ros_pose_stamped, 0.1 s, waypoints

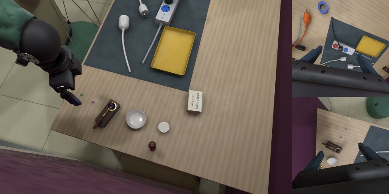R 503 -658 168, 0 0 -100, -34 94 0, 110. L 813 -107 279, 0 0 -100, 0 -100 0, 110. Camera 774 -863 691, -9 36 -93, 98 18 -3
right_pose: {position: {x: 0.5030, y: -0.6578, z: 0.1682}, orientation: {x: -0.172, y: 0.985, z: 0.002, w: 0.001}}
right_gripper: {position: 0.1100}
left_pose: {position: {x: 0.8131, y: -0.1071, z: 0.2792}, orientation: {x: -1.000, y: 0.000, z: 0.001, w: 0.001}}
left_gripper: {position: 0.1100}

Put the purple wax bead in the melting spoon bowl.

finished: true
